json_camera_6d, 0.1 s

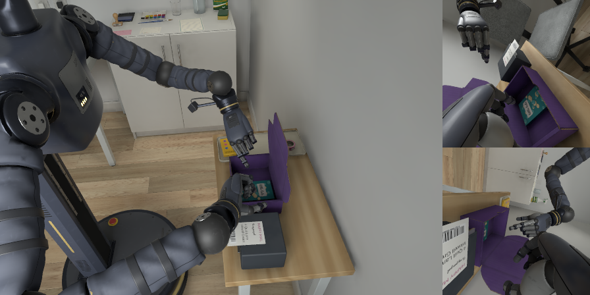R 88 122 734, 81 9 58, -41 -61 67, 20, tips 15 22 124, 15 71 125, 6 44 75, -10 40 66, -21 39 59. L 69 15 925, 40 66 64, -10 -66 74, 64, tips 15 8 124, 15 -98 126, 6 -44 74, -10 -40 66, -21 -39 60. Base. Camera 755, -4 -73 -68
{"right": {"position": [0.088, 0.122, 0.734], "rotation": [-0.419, 0.785, 0.457, -0.414, -0.613, 0.673], "gripper": 0.020, "thumb": [0.015, 0.022, 0.124], "index": [0.015, 0.071, 0.125], "middle": [0.006, 0.044, 0.075], "ring": [-0.010, 0.040, 0.066], "little": [-0.021, 0.039, 0.059]}, "left": {"position": [0.069, 0.015, 0.925], "rotation": [-0.912, 0.358, 0.201, -0.096, -0.662, 0.743], "gripper": 0.064, "thumb": [0.015, 0.008, 0.124], "index": [0.015, -0.098, 0.126], "middle": [0.006, -0.044, 0.074], "ring": [-0.010, -0.040, 0.066], "little": [-0.021, -0.039, 0.060]}, "base": [0.000, 0.000, 0.000]}

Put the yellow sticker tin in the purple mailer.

{"right": {"position": [0.088, 0.121, 0.734], "rotation": [-0.419, 0.785, 0.456, -0.413, -0.613, 0.674], "gripper": 0.020, "thumb": [0.015, 0.022, 0.124], "index": [0.015, 0.072, 0.125], "middle": [0.006, 0.044, 0.075], "ring": [-0.010, 0.040, 0.066], "little": [-0.021, 0.039, 0.059]}, "left": {"position": [0.045, -0.015, 0.960], "rotation": [-0.920, 0.356, 0.165, -0.123, -0.661, 0.741], "gripper": 0.064, "thumb": [0.015, 0.008, 0.124], "index": [0.015, -0.102, 0.125], "middle": [0.006, -0.044, 0.074], "ring": [-0.010, -0.040, 0.066], "little": [-0.021, -0.039, 0.060]}, "base": [0.000, 0.000, 0.000]}
